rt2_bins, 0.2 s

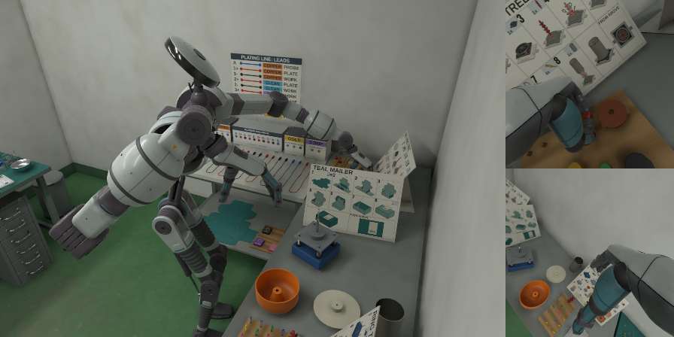R 348 -579 574, 1 0 -100, 100 0 1, 119, tips 21 -14 152, 30 130 154, 6 130 155. L 858 455 6, 0 0 -100, -94 35 0, 3, tips 24 -40 132, 27 -74 134, 9 -54 90. Base. Camera 460 -1360 1127, -11 86 -51, 99 11 -3

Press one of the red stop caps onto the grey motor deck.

0 128 128 128 128 128 128 0 128 128 128 128 128 128 128 128 128 128 128 129 128 128 128 255 128 126 128 128 129 128 128 128 126 128 128 128
